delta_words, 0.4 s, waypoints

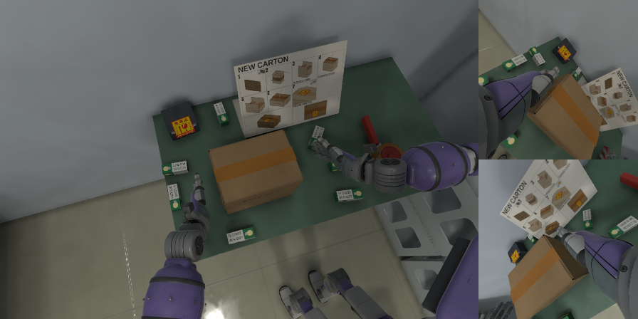R 206 736 270, -92 39 -4, 23 62 75, 29, tips 55 104 74, 26 141 100, 4 153 102, -18 145 97. L -43 735 194, 75 34 57, 63 -62 -46, 29, tips 55 -104 75, 27 -143 97, 5 -153 102, -18 -145 97. Base. Camera 987, 0 94 35, 100 0 0

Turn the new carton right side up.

R left 34 down 51 near 13 tipaway 19 cw 5 tipleft 10 open 1i500503496m501500501r501500501 L right 19 down 62 away 1 tipaway 23 tipleft 6 close 1t500499500i501500500m500501501r500500500 B500500500
